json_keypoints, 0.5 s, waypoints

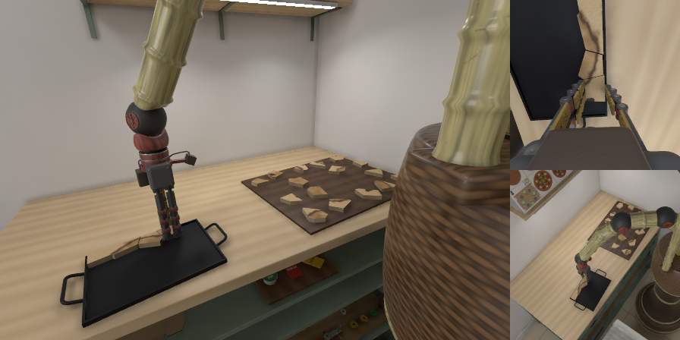R 309 616 34, 0 0 -100, 88 48 0, 41. Base. Camera -232 392 385, 93 -1 -36, -3 -100 -5
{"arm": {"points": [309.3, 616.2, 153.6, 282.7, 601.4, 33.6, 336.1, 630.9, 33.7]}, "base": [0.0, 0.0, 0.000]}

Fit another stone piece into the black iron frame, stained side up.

{"arm": {"points": [309.0, 616.2, 157.4, 275.9, 597.9, 37.3, 342.5, 634.6, 37.5]}, "base": [0.2, -0.2, 0.000]}
